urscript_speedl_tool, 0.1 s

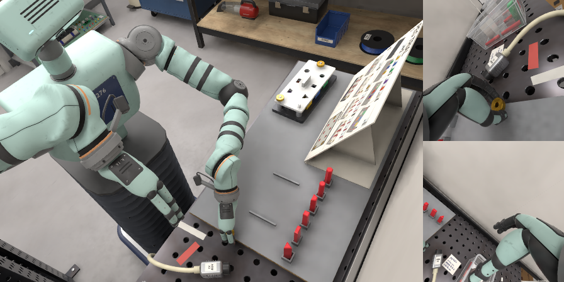R -175 464 254, 0 100 0, 76 0 -65, 81, tips 13 -10 103, 18 89 104, 3 89 105. L -101 839 347, 0 100 0, 1 0 100, 24, tips 13 -21 104, 17 -58 105, 3 -57 105. Base. Camera 866, -14 78 62, 98 18 0

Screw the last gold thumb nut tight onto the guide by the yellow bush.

speedl(in_tool([0.000, 0.000, 0.000, 0.00, 0.00, 0.00]), a=5) # right
rq_move(0) # right
set_thumb([0.000, 0.000, 0.000]) # right
set_index([0.000, 0.000, 0.000]) # right
set_middle([0.000, 0.000, 0.000]) # right
speedl(in_tool([0.000, 0.000, 0.000, 0.00, 0.00, 0.00]), a=5) # left
rq_move(198) # left
set_thumb([0.001, 0.015, 0.000]) # left
set_index([0.000, -0.015, 0.001]) # left
set_middle([0.000, 0.012, 0.000]) # left
set_base([0.000, 0.000, 0.00])
